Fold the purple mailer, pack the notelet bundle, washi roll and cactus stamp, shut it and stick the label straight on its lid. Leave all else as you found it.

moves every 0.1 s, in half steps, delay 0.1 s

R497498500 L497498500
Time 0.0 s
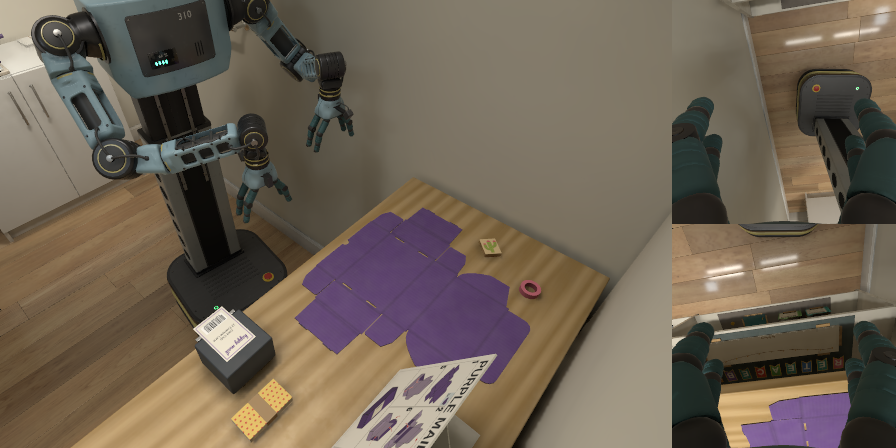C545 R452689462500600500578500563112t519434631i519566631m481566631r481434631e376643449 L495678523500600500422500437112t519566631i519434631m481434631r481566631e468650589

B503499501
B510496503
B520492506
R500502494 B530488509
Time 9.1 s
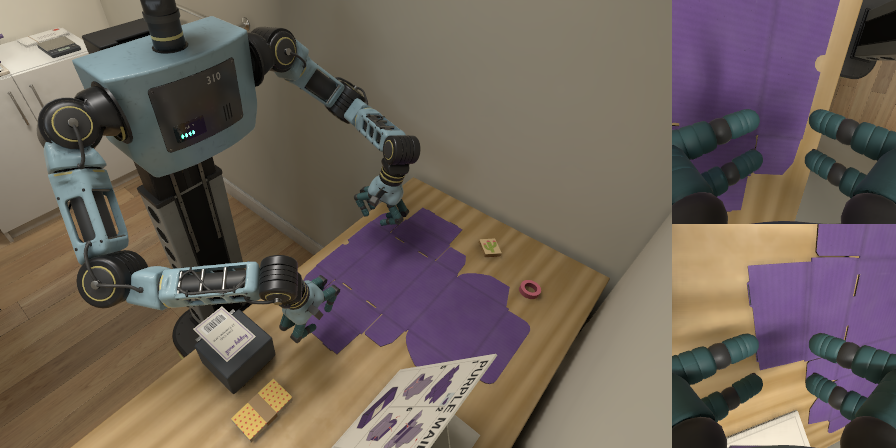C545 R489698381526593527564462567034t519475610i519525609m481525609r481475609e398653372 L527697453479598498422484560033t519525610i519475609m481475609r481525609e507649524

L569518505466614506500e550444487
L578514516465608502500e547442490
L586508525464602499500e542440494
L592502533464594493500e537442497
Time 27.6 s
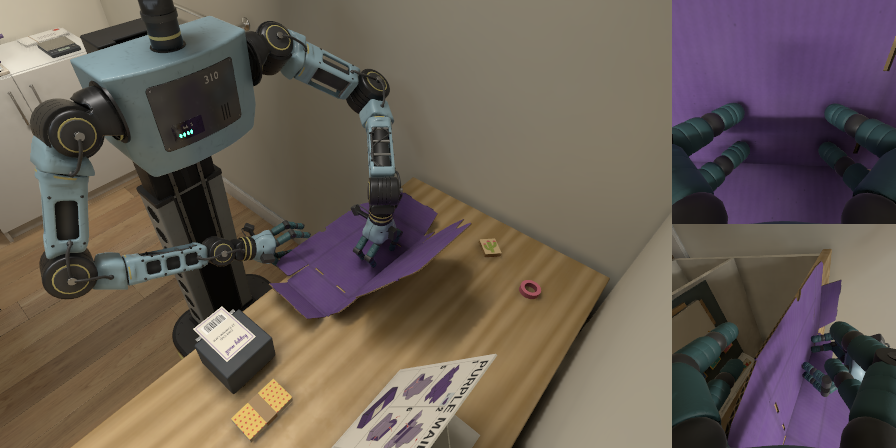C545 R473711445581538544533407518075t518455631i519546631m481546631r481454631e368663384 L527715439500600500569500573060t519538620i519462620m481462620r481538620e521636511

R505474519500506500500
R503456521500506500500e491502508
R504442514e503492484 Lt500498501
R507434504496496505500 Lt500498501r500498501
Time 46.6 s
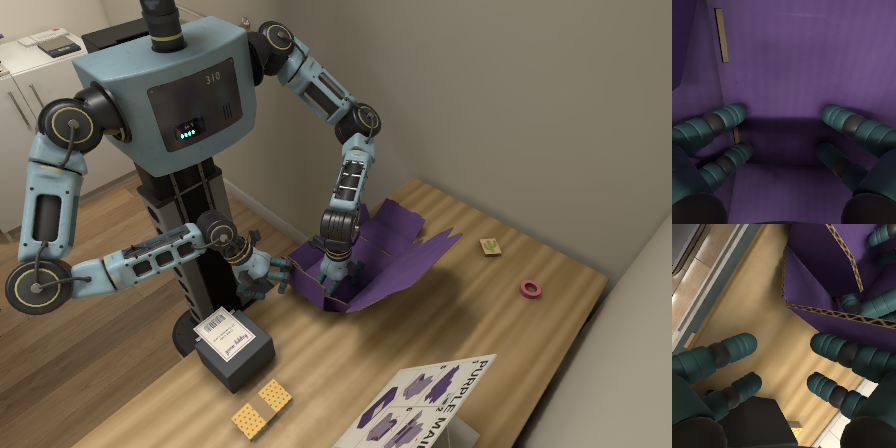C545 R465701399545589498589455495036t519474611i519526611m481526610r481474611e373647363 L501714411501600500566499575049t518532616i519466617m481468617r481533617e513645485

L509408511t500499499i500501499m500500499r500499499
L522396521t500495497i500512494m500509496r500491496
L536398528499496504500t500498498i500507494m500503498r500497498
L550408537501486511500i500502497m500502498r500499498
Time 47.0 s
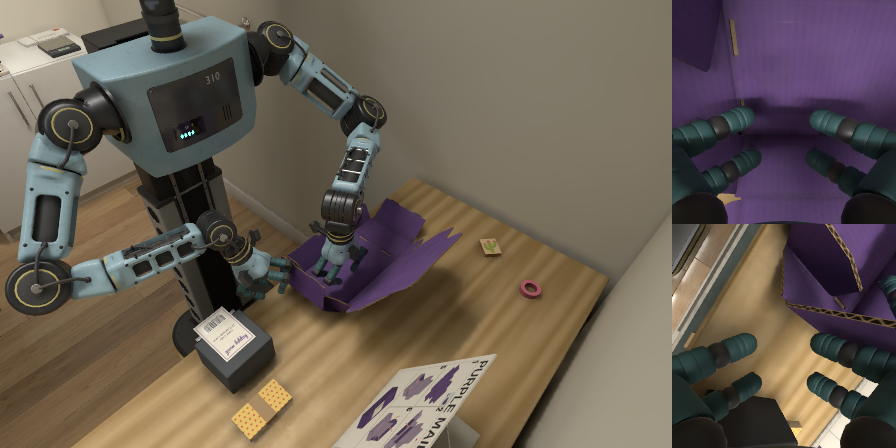C545 R464701400545589498589455495036t519474611i519526611m481526610r481474611e373647363 L503700413501600500568500574033t518524610i519475612m481476611r481523611e516641487

L564422546502468528500t500500499i500500498m500499499r500501499
L577432552504446545500
L587442558504424564500
L595450561505406578500e512482570
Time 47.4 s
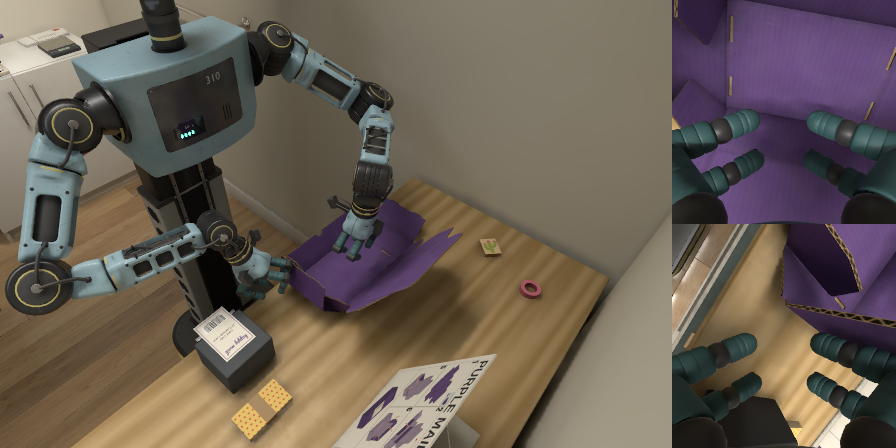C545 R465701400545589498589455495036t519474611i519526611m481526610r481474611e373647363 L512688420485599499551509585031t518523609i519476609m481477609r481523609e521636496

L594458559505394588500t500500501i500501500e506488568
L588464551502390591500
L577472536502396588500
L566482521501402582500
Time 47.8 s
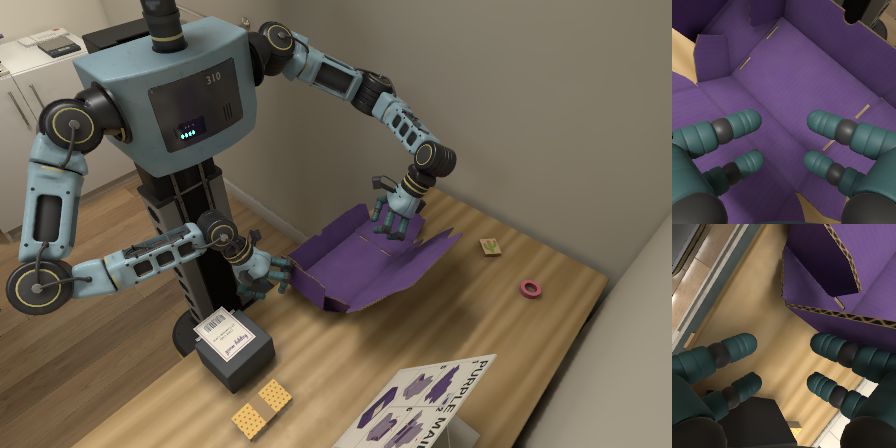C545 R465701400545589498589455495036t519474611i519526611m481526610r481474611e373647363 L526681428446582481490517598030t518523609i519477609m481476609r481523609e522634507

L553494503502406578500
L543506486502406578500
L539514475504400582500
L539522470503396586500
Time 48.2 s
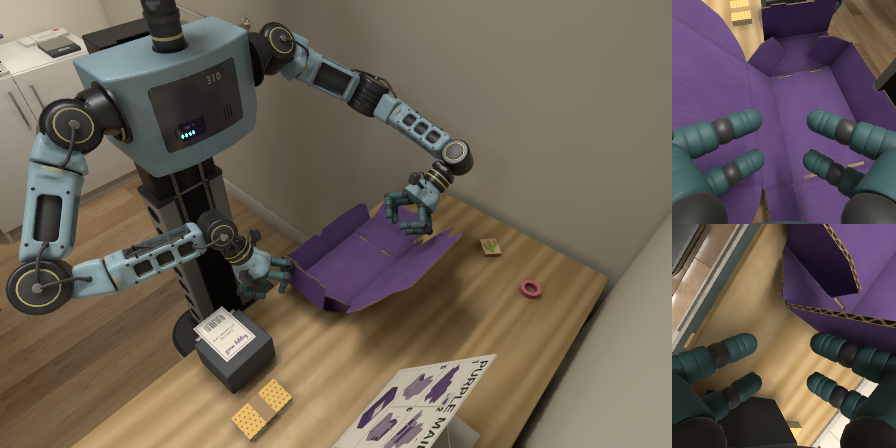C545 R465701400545589498589455495036t519474611i519526611m481526610r481474611e373647363 L534679428434555449438499579030t518523609i519477609m481476609r481523609e520637511

L540528468503396586500
L538532467504404579500e459542533
L536534467502424562500e466534516
L530536468502446544500
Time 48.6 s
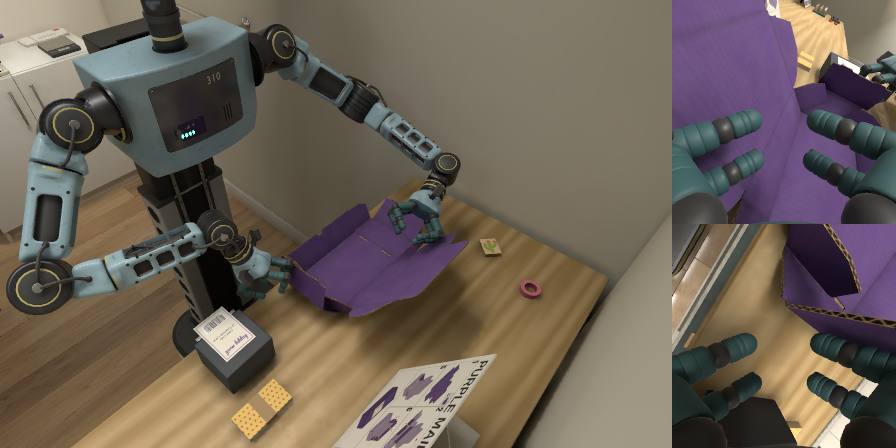C545 R465701400545589498589455495036t519474611i519526611m481526610r481474611e373647363 L541683421452530418415462536030t518523609i519477609m481476609r481523609e514644516

L517536467501468524500
L506532468
L498522477
hold
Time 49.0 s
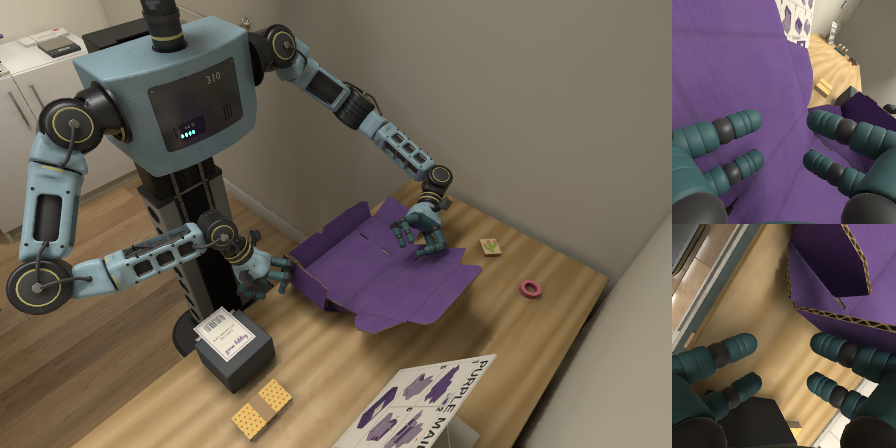C545 R465701400545589498589455495036t519474611i519526611m481526610r481474611e373647363 L544688416463524410416449521030t518523609i519477609m481476609r481523609e511648514

hold
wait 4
R497498500
R496498502
hold
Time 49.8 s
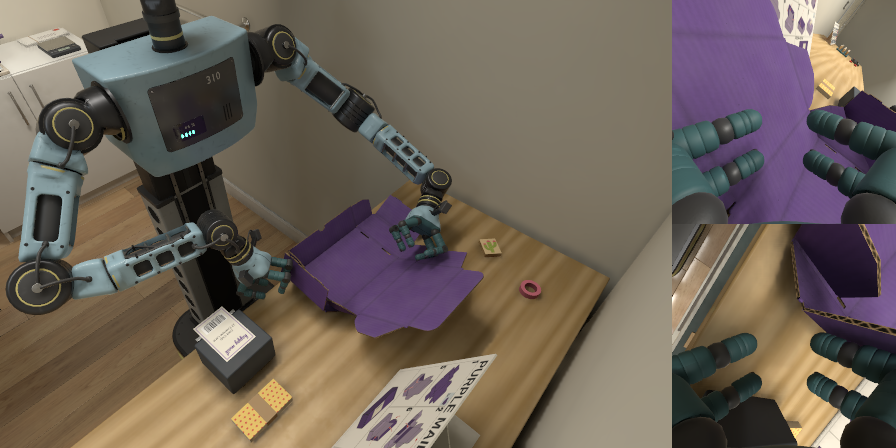C545 R465701400545589498589455495036t519474611i519526611m481526610r481474611e373647363 L544689415464524410416449520030t518523609i519477609m481476609r481523609e511649513

hold
R497500500
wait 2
R492496494t500492506i500509507m500509507r500491507 L491486514499510492500t500505503i500495503m500495503r500505503
R488492490t500484518i500515520m500515520r500485520 L484472526500522482500t500514510i500487510m500488510r500513510
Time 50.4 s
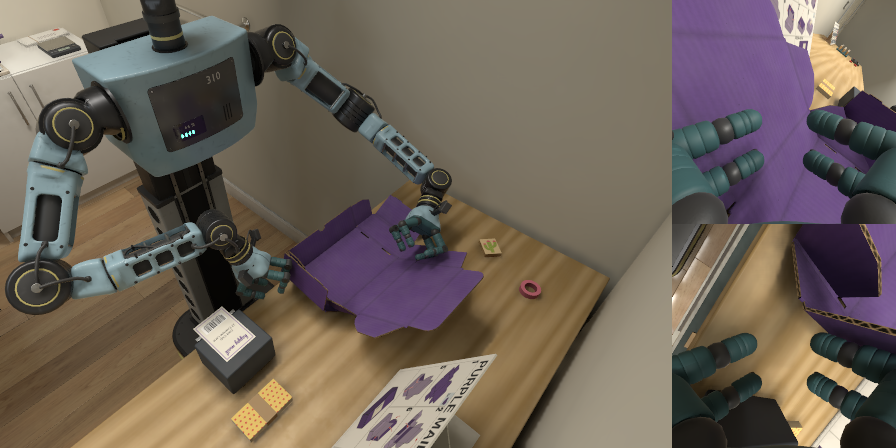C545 R464701400545589498589455495037t519473611i519526611m481526611r481474611e373647363 L544689415464524410416449520030t518523610i519477609m481476609r481523609e511649513

R485488487t500484519r500487518 L475464536497536469500i500487510m500488510
R488484490502502501500 L468466538498550459500t500509506i500489507m500490507r500510507
R491484495508510506500i500506505m500505505r500494505 L465476536497566448500m500495503
R497484497514522512500r500496502 L464488530498578438500r500503502
